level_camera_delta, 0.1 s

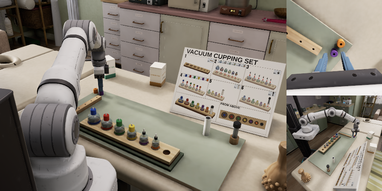R -207 640 1243, 1 100 0, -11 0 99, 37. Base. Camera 698, 0 48 88, 100 -1 0

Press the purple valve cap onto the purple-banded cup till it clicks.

R500512500
